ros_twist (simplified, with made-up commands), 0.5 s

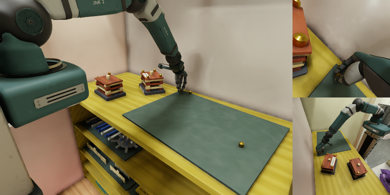R 771 -50 38, 0 0 -100, 100 -9 0, 6, tips 14 34 125, 25 54 126, 7 58 125. Base. Camera -106 -461 424, 72 55 -42, 60 -80 -1

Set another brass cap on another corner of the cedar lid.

twist: {linear: {x: 0.000, y: 0.000, z: 0.076}, angular: {x: 0.00, y: 0.00, z: 0.00}}
gripper: {position: 0.000}
thumb: {thumb_x: 0.000, thumb_y: 0.000, thumb_z: 0.000}
index: {index_x: 0.000, index_y: 0.000, index_z: 0.000}
middle: {middle_x: 0.000, middle_y: 0.000, middle_z: 0.000}
cmd_vel: {linear: {x: 0.000, y: 0.000}, angular: {z: 0.000}}
